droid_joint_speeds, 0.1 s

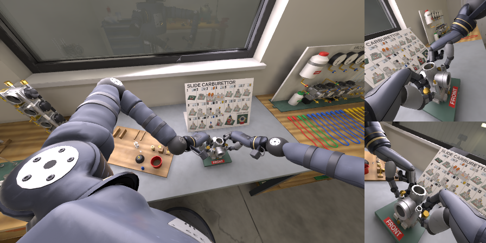R joints 88 27 -121 90 -30 12 130, 513 27 80, -13 33 -93, 47 85 24, 9, tips 12 33 123, 24 54 124, 6 61 126, -10 40 60, -21 39 55. L joints 81 48 -125 129 -6 -58 125, 451 102 80, 21 -34 -92, -97 5 -24, 7, tips 23 -36 124, 24 -62 125, 5 -56 123, -10 -40 60, -21 -40 55. Torso joints 722. Base. Head 32 48. Camera 117 42 632, 56 36 -74, 54 -84 0

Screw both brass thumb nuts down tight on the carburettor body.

[0.52, -0.40, -0.82, 0.61, 0.77, -1.64, 0.52, 1.00, 0.000, 0.000, 0.000, 0.000, -0.010, 0.001, 0.000, 0.000, 0.000, 0.009, 0.009, -0.014, -0.003, 0.010, -0.011, 0.23, 0.24, -0.11, -0.42, -0.13, 1.66, -0.58, 1.00, -0.014, 0.004, -0.002, 0.000, 0.011, -0.010, 0.000, 0.000, 0.000, 0.001, -0.010, -0.014, 0.000, 0.000, 0.000, 0.004, 0.000, 0.000, 0.00, 0.00, 0.00]
